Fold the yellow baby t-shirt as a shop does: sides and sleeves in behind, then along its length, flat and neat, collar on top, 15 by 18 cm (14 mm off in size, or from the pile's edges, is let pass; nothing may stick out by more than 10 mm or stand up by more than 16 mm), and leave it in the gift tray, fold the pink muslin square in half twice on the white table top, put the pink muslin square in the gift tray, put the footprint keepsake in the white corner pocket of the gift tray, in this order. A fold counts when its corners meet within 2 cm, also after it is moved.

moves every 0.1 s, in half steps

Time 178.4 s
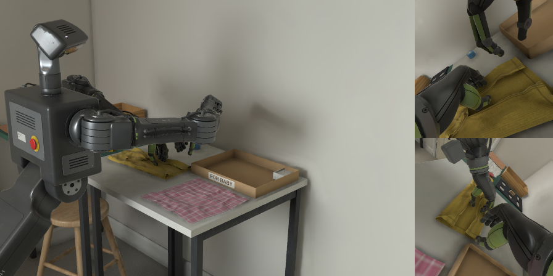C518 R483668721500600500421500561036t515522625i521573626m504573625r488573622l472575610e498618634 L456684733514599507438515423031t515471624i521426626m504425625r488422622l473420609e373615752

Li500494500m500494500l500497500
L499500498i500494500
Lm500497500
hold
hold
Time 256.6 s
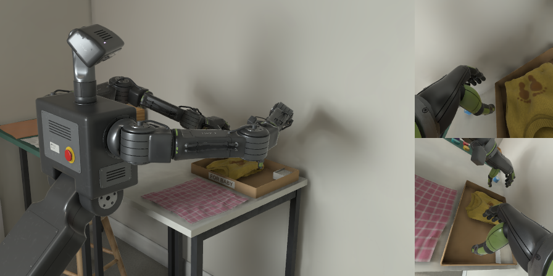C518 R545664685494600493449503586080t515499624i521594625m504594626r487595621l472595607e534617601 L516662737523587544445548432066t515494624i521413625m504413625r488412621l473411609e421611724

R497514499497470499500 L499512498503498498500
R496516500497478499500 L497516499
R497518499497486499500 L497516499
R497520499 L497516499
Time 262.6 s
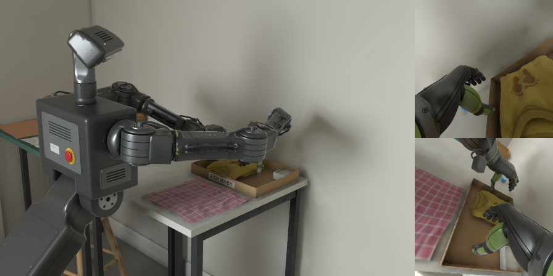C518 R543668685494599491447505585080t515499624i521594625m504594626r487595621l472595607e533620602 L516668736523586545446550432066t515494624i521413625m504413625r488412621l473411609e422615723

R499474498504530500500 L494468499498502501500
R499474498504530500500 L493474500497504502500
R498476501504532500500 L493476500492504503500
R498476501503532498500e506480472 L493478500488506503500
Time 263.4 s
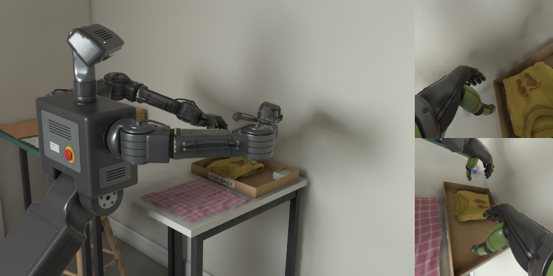C518 R543659686494600501493498600080t515499624i521594625m504594626r487595621l472595607e536613588 L513659735521592532438538431066t515494624i521413625m504413625r488412621l473411609e416607727

R499480503504532500500 L489480497488506503500
R498482504504530500500 L486480497490508504500
R499482506503530498500 L488482496490508504500
R497484507503530498500 L489484497489506505500
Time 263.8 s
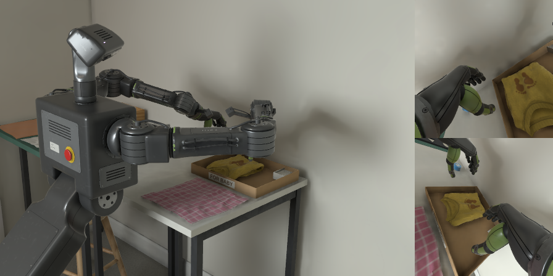C518 R544656687496600506516494599080t515499624i521594625m504594626r487595621l472595607e537609585 L511656734520595523433530432066t515494624i521413625m504413625r488412621l473411609e412605729

R499486506504530500500 L486486497489506505500
R499488506504530500500 L486488497490506504500
R497488507504530500500 L488488496490506504500
R495490508504528500500 L488488496490506504500
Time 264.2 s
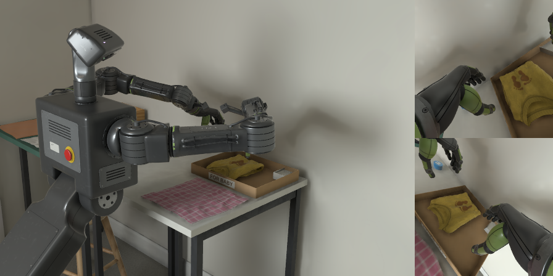C518 R544654689498599511537491592080t515499624i521594625m504594626r487595621l472595607e536607584 L509654733518597514429523433066t515494624i521413625m504413625r488412621l473411609e408603730

R498492508503526498500e498490513 L486490497492506503500
R498494508503526498500e498488515 L486492497492506503500
R496494509503524501500 L488494496492504503500
R496496509503524501500 L488494496492504503500
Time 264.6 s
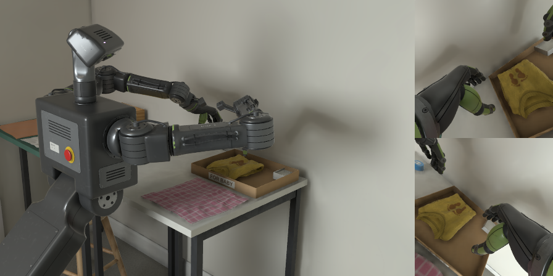C518 R544653691501599513552488585080t515499624i521594625m504594626r487595621l472595607e536605587 L507653732516598509427518434066t515494624i521413625m504413625r488412621l473411609e405602731

R498496508503522498500 L488494496492504503500
R498498508502520499500 L490496495494504501500
R498498504502512499500 L493498497
hold
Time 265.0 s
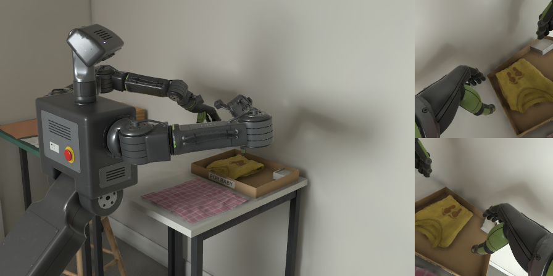C518 R544652693504599515563486576080t515499624i521594625m504594626r487595621l472595607e536605590 L505652731516599504425514436066t515494624i521413625m504413625r488412621l473411609e403602732

R499498498500500500500
hold
L497498499 B499500500
B493497500
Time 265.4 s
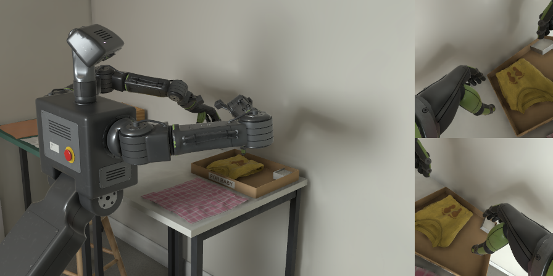C518 R544652692503599515563486576080t515499624i521594625m504594626r487595621l472595607e536605590 L505652731515599504425514436066t515494624i521413625m504413625r488412621l473411609e403602732

B482491500
L496494493500500500500 B470484500
B459478500
B452474499
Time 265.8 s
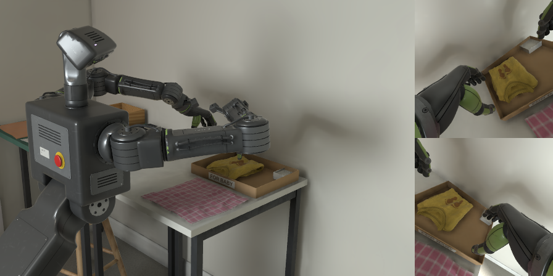C518 R539652677504599515563486576080t515499624i521594625m504594626r487595621l472595607e532605576 L500652716515599504425514436066t515494624i521413625m504413625r488412621l473411609e399602719

B447472499
B446472500
B449474500
B455477500
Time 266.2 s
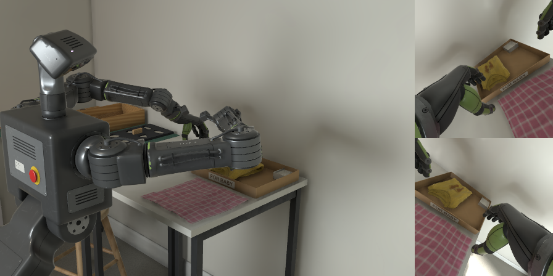C518 R532652651504599516563486576080t515499624i521594625m504594626r487595621l472595607e524605552 L492652690515599504425514436066t515494624i521413625m504413625r488412621l473411609e392602694

B463481500
B474486500
B486493500
L500502507
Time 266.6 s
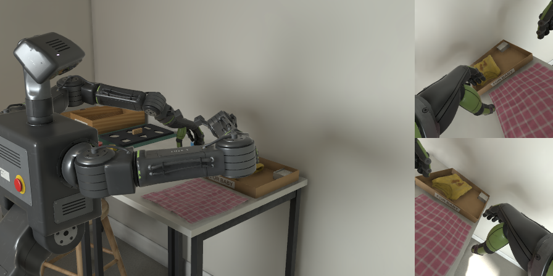C518 R528652640504599516563485576080t515499624i521594625m504594626r487595621l472595607e520605539 L489652679515599504425514436066t515494624i521413625m504413625r488412621l473411609e388602681

hold
hold
hold
hold
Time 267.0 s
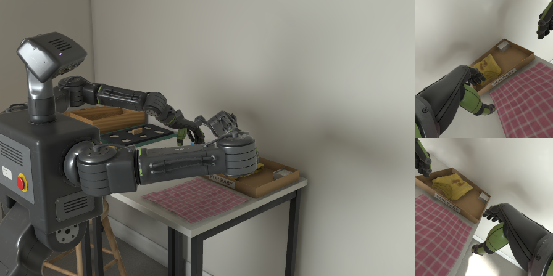C518 R529653642503599515563486576080t515499624i521594625m504594626r487595621l472595607e520605539 L489653681515599504425514436066t515494624i521413625m504413625r488412621l473411609e388602681

hold
hold
hold
hold
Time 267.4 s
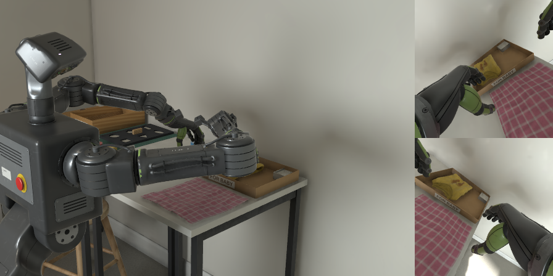C518 R529652642504599515563486576080t515499624i521594625m504594626r487595621l472595607e520605539 L489652681515599504425514436066t515494624i521413625m504413625r488412621l473411609e388602681

R497498499
R491498494t500512500i500488500m500489500r500487500l500489502 L491498494t500488500i500513500m500512500r500512500l500510500
R481498484 L479498485
R469498477498500501500t500512500i500489500m500488500r500488500l500488501 L470498478498500501500t500489500i500512500m500512500r500512500l499509499
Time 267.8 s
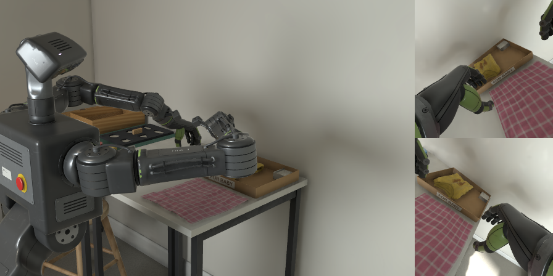C518 R526653639503599515563486576060t515510624i521583625m504585626r487583621l472585609e520605538 L487653679515599504425514436045t515484625i521424625m504423625r488422621l473421609e386602681

R463498474t500511500i500488500m500488500r500488500l500489500 L464500473t500497500r500505500l499502499
R459500471497502502500t500510500i500490500m500489500r500495500l500494500 L459502469497498502500t499498500r500504500l500504500
R455502469t500502500i500498500m500499500r500495500l500496500 L456504466498498504500t499497500r500502500
R453504466497502502500t500509499i500495499m500497499r500497500l500498500 L456504466498498504500t500498500i500501500m500501500e477494505
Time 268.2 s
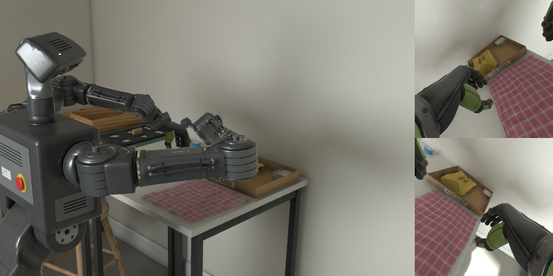C518 R517653633502599514564488576042t515518624i521575626m504576626r487575621l472576609e520605534 L478654672513599502425511435038t515481625i521428625m504427625r488427621l473425609e381602683

R452508464t500501500i500498500 L454506463t501492498i500505499m500503499e479496504
R451508462497500502500t500508499i500493499m500495499 L452508464498498504500t500498500i500499500m499500500e477498505
R449510463495500503500t500499500i500501500m500501500 L452512464496498505500i500498500m500499500e479500504
R451512467495502503500i500501500m500500501e499496494 L455512465e482502504
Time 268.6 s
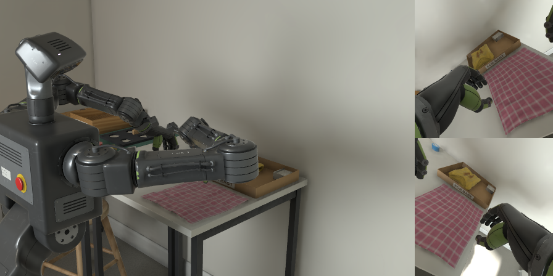C518 R506656625501599511565491575034t515523624i521571625m504573625r487573621l472575609e521605531 L468656664511599500426509434035t515478624i521428625m504428625r488427621l473425609e376601684

R457514468495502503500 L456514466498500504500t500501500e485506502
R459514469495502503500m500499500 L458514470496498505500e483502503
R462518472496502505500 L463516471496498505500
R466518476496502505500 L468516475496498505500
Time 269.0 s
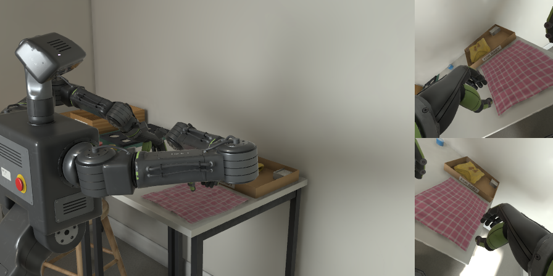C518 R498660619498600508567495574036t515521624i521572625m504572625r487573621l472575609e521605530 L459659657508600498426505433036t515478624i521427625m504428625r488427621l473425609e373602684

R471518480 L473520479
R476520484495500503500 L479520485497498502500
R484520489495502503500 L485520488495498503500
R490518492497502502500 L490520492
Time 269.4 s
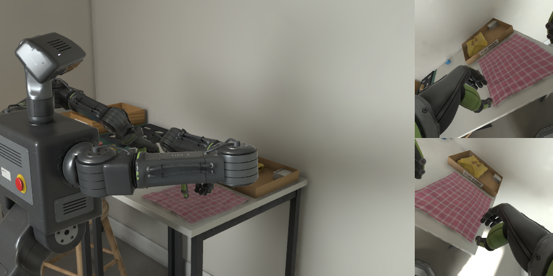C518 R493664616496600505568499574036t515521624i521572625m504572625r487573621l472575609e521607531 L455664655506600495427501431036t515478624i521427625m504428625r488427621l473425609e372605685

R495520496 L495520496499500503500
R497522499498500501500 L497520499499500503500
R499522498 L499522498
R499522498 L499524498
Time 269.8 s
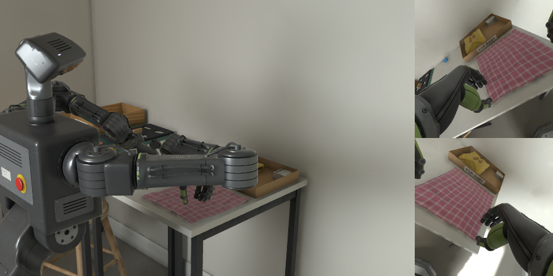C518 R493669616495600504568500574036t515521624i521572625m504572625r487573621l472575609e521610531 L455669654505600495427500431036t515478624i521427625m504428625r488427621l473425609e372607685

R499524498 L499524498
R498522501e500506507 L499522498
R497522499 L500520500
R499518498 L498520501
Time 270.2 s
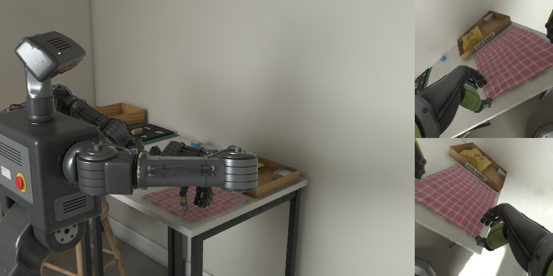C518 R493675615495600504568500574036t515521624i521572625m504572625r487573621l472575609e521612532 L455674654505600495427500432036t515478624i521427625m504428625r488427621l473425609e373610685

R499516498 L497518499
R500510500 L497510499
hold
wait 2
R497500499 L499500498
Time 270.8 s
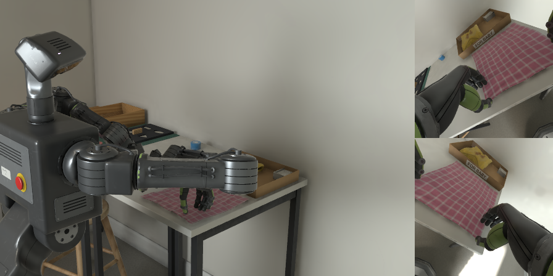C518 R493677616495600504568500574036t515521624i521572625m504572625r487573621l472575609e521614532 L455677654505600495427500431036t515478624i521427625m504428625r488427621l473425609e373612685

R497502499 L499502498
R499504498 L500506500
R500506500 L500508500
R498510501 L499510498
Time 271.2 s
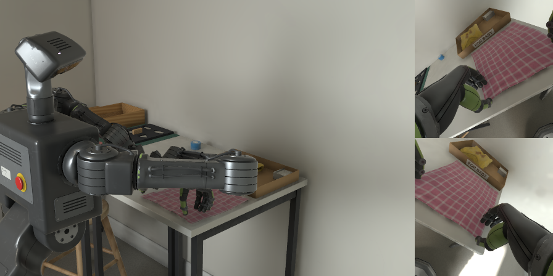C518 R493678616495600504568500574036t515521624i521572625m504572625r487573621l472575609e521615532 L455678654505600495427500431036t515478624i521427625m504428625r488427621l473425609e373613685

R498512501 L497512499e506500499
R498514501499500498500 L498514501
R497514499 L498514501503500501500
R498512501 L500512500
